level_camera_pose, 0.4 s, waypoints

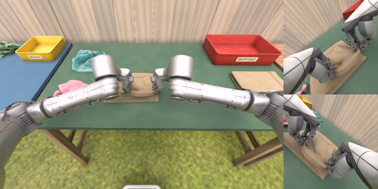R 70 476 451, -10 99 -2, -21 0 98, 1, tips 16 36 134, 25 52 135, 7 55 136, -11 52 132. L -64 476 452, 10 99 -2, -22 0 -97, 0, tips 17 -41 134, 27 -55 136, 5 -59 135, -12 -51 131. Base. Head 0 49. Camera 544, 0 75 66, 100 0 0
R518619363490599498479500598001t500500500i500500500m500500500r500500500 L484619363510599498478500403000t500500500i500500500m500500500r500500500 B500500500 E500500

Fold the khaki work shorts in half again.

R518621361490599498479500598000t504532486i495482491m498488494r500500499 L484621362t504469485i493519491m500510495
